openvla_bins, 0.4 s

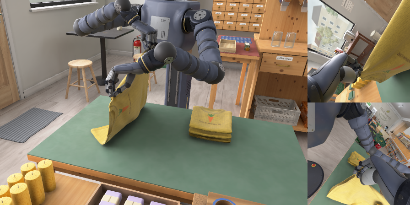R -21 -247 1175, 6 92 40, 96 6 -29, 0, tips 15 51 120, 27 51 124, 3 56 125, -13 50 122, -27 52 109. L -133 -29 871, -40 90 16, 90 42 -11, 0, tips 12 -48 121, 22 -53 125, 3 -57 126, -13 -50 122, -27 -51 109. Base. Camera 583, 3 -90 -43

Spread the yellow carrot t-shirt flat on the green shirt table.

100 95 122 128 131 123 0 128 128 128 128 128 128 128 128 128 128 128 128 128 128 128 100 95 122 122 127 127 0 128 128 128 128 128 128 128 128 128 128 128 128 128 128 128 128 128 128
